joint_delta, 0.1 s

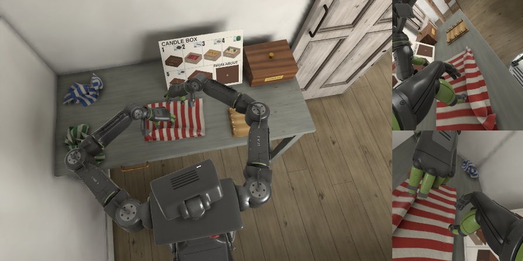R joints 86 21 -92 68 109 -48 -33, 583 7 909, 3 8 -100, 32 94 8, 49, tips 15 15 125, 24 79 126, 6 79 126, -10 40 66, -22 39 60. L joints 79 42 -83 98 101 -58 -32, 468 78 902, -1 -1 -100, -13 99 -1, 49, tips 15 -15 125, 24 -79 126, 7 -79 126, -10 -40 66, -22 -39 59. Torso joints 384. Base. Camera -38 -5 2052, 36 -5 -93, -18 -98 -2

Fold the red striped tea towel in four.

R481437523389531432382501t500500500i500499500m500499500r500500500l500500499 L486465502468516485441500t500500500i500500500m500501500r500500499l500500500 B500500500
